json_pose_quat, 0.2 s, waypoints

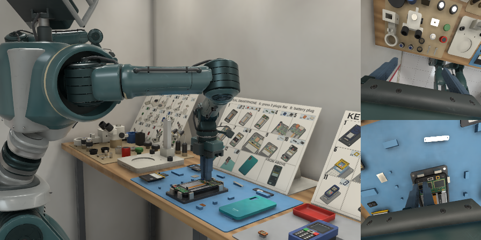R 469 -171 40, 1 0 -100, -1 -100 0, 11. L 365 430 295, 0 0 -100, 0 -100 0, 110. Base. Camera -278 -1026 415, 59 79 -17, 80 -60 1
{"right": {"position": [0.469, -0.171, 0.040], "rotation": [0.001, -1.000, 0.004, -0.004], "gripper": 0.011}, "left": {"position": [0.365, 0.430, 0.295], "rotation": [0.000, 1.000, 0.001, 0.000], "gripper": 0.110}, "base": [0.000, 0.000, 0.000]}

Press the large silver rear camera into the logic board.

{"right": {"position": [0.469, -0.172, 0.040], "gripper": 0.009}}
